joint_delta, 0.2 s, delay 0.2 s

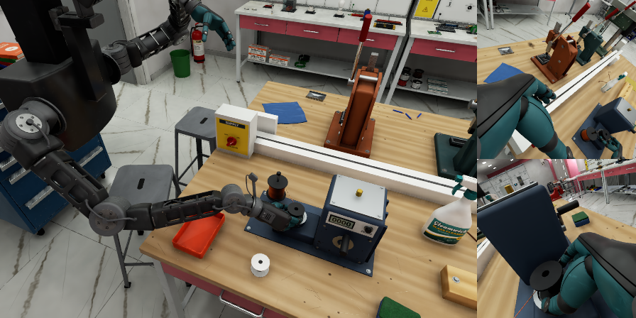R joints 46 16 -37 64 11 -37 95, 803 -140 84, 53 62 -57, 76 -65 0, 31, tips 15 13 124, 16 73 125, 6 43 74, -10 40 65. L joints 93 67 -46 122 85 -93 122, 473 227 487, 38 -71 -59, -68 -65 34, 96, tips 15 12 123, 21 -106 124, 4 -106 125, -13 -107 122. Torso joints 299. Base. Camera 747 -769 859, -15 73 -66, 98 20 0

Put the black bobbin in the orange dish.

R506491500486494503501499t500504500i499505501r500500501 B500500500
